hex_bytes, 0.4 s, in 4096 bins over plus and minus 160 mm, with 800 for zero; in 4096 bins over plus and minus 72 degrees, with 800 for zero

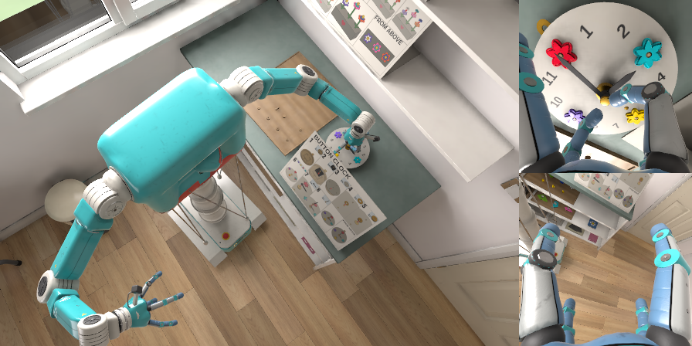R -261 1112 -17, 65 66 37, 34 18 -92, 126, tips 0 -73 123, 72 0 123, 0 72 123, -72 0 123. L 416 1467 623, -1 100 0, 53 0 -85, 16, tips 0 15 111, 96 0 109, 0 -14 111, -95 0 109. Base. Camera 2346, 1 95 32, 100 -1 0

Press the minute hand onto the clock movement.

8008008008008008000008008008008008008008008008008008008007CC8086407F182980086F80090D8698008008008006AB895800800800800800800
